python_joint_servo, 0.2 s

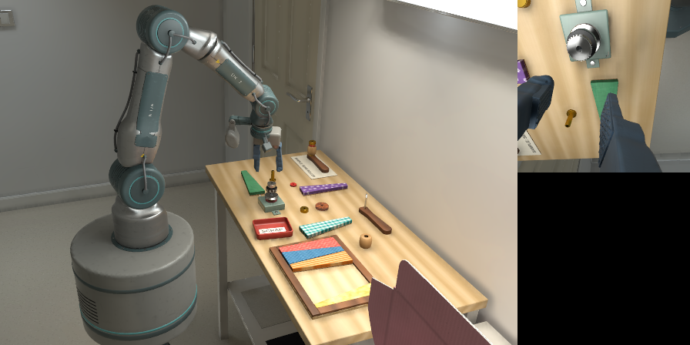R joints 13 9 125 19 42 -70, 455 -46 123, 14 19 -97, -68 73 5, 55. Torso joints 137. Base. Camera -595 -1108 844, 63 64 -45, 72 -70 1
arm.servo_j([0.235, 0.157, 2.181, 0.332, 0.737, -1.220])
arm.gripper.move(0.055)
torso.move(0.137)
base.move(0.000, 0.000, 0.000)

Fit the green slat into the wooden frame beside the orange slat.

arm.servo_j([0.190, 0.275, 2.106, 0.511, 0.845, -1.439])
